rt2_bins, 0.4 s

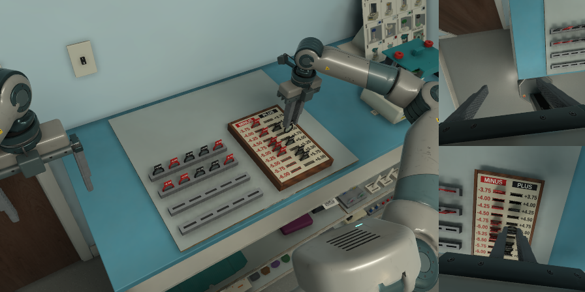R 593 -401 120, 0 0 -100, -1 -100 0, 23. L 501 318 328, 0 0 -100, 0 -100 0, 128. Base. Camera 21 271 917, 55 -38 -74, -52 -85 5

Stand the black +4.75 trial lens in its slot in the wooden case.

0 129 128 105 128 128 128 255 128 128 128 128 128 128 0 128 128 128
